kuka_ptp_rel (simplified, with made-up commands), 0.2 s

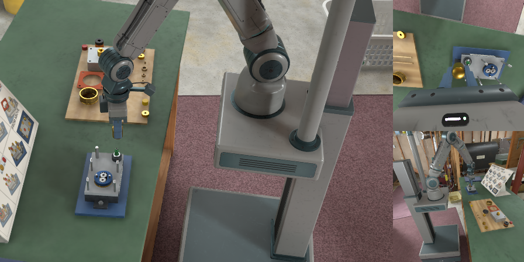R joints -14 26 18 117 -13 39 -154, 444 213 135, -1 -1 -100, -25 97 0, 28. Torso joints 511. Base. Camera 195 1416 1286, 2 -73 -68, -99 -10 8

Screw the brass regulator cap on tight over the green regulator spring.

PTP_REL {A1 -2.06, A2 1.04, A3 0.64, A4 -1.37, A5 -1.47, A6 0.72, A7 0.43}
GRIP(0.0)
